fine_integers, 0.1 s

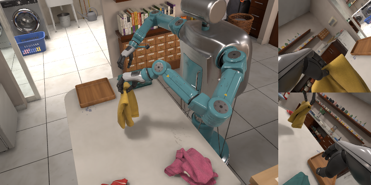R 461 -274 182, 27 12 -96, 88 37 29, 39, tips 15 20 124, 21 74 125, 4 74 125. L 572 102 283, 37 -19 -91, -81 42 -42, 2, tips 12 -40 123, 18 -58 126, 4 -56 125. Base. Camera 758 908 899, -24 -76 -61, -93 35 -7
46135,-27375,18212,16322,24644,3700,3926,1492,1978,12443,2114,7386,12542,434,7423,12502,57234,10207,28336,-14876,24556,-5330,175,1187,-4014,12299,1819,-5756,12568,399,-5623,12467,0,0,0

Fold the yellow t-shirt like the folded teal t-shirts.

46146,-27362,18197,16321,24647,3709,3920,1509,2020,12441,2111,7342,12539,438,7379,12498,58489,9141,28358,-16001,23330,-5430,0,1810,-6624,11087,1970,-3647,11653,496,-4871,12018,-10,0,0
